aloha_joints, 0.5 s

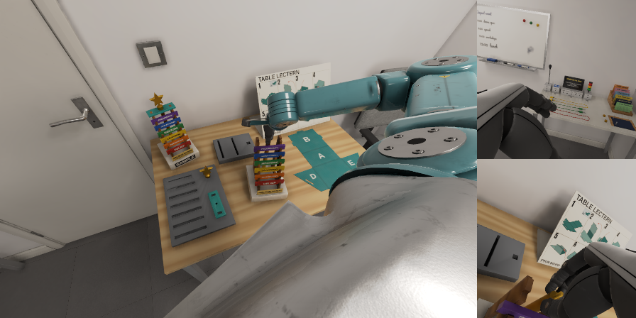R joints 51 85 -71 128 36 -81 105, 369 -440 1022, 1 1 -100, 62 -79 0, 8, tips 15 35 124, 21 57 125, 4 58 125. L joints 26 119 -5 138 -118 89 -22, 381 484 1344, 75 14 -64, 15 -99 -4, 96, tips 15 12 123, 21 -106 124, 4 -106 125. Torso joints 429. Base. Head -42 51. Camera 90 -51 1480, 47 -42 -77, -67 -75 0
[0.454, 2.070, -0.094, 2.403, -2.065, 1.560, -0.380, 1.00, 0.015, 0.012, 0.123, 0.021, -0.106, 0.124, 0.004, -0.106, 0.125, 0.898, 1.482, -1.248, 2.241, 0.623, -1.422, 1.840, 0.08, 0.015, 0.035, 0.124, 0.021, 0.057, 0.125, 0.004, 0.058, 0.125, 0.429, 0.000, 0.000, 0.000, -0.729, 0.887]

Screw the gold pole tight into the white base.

[0.462, 2.073, -0.093, 2.401, -2.059, 1.559, -0.386, 1.00, 0.015, 0.012, 0.123, 0.021, -0.106, 0.124, 0.004, -0.106, 0.125, 1.049, 1.171, -1.244, 1.953, 0.945, -2.011, 2.542, 0.00, 0.016, 0.045, 0.121, 0.021, 0.052, 0.123, 0.004, 0.054, 0.123, 0.426, 0.000, 0.000, 0.000, -0.729, 0.887]
